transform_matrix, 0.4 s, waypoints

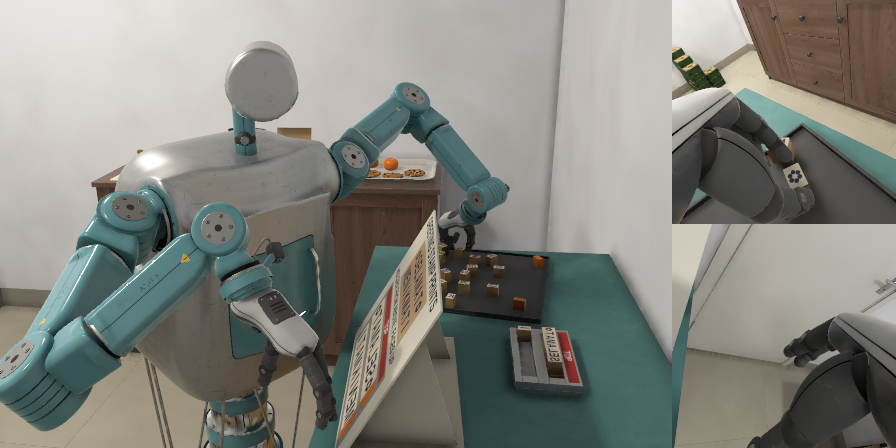R 468 -238 176, 0 0 -100, 100 0 0, 96, tips 15 -12 123, 21 106 124, 4 106 125. L 110 624 40, -8 40 -91, 98 18 0, 18, tips 15 -24 125, 15 -70 125, 6 -44 74. Base. Camera 1032 -710 650, -68 66 -32, 71 71 -3
right matrix: -0.001 1.000 0.000 0.468 1.000 0.001 0.002 -0.238 0.002 0.000 -1.000 0.176; gripper: 0.096; thumb: 0.015 -0.012 0.123; index: 0.021 0.106 0.124; middle: 0.004 0.106 0.125
left matrix: -0.160 0.984 -0.076 0.110 0.900 0.177 0.398 0.624 0.405 -0.005 -0.914 0.040; gripper: 0.018; thumb: 0.015 -0.024 0.125; index: 0.015 -0.070 0.125; middle: 0.006 -0.044 0.074
base: 0.000 0.000 0.000

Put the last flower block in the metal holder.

right matrix: 0.000 1.000 -0.001 0.468 1.000 0.000 0.001 -0.239 0.001 -0.001 -1.000 0.176
left matrix: -0.165 0.983 -0.079 0.110 0.896 0.183 0.404 0.624 0.411 -0.004 -0.911 0.034; gripper: 0.008; thumb: 0.015 -0.032 0.125; index: 0.015 -0.063 0.125; middle: 0.006 -0.043 0.074
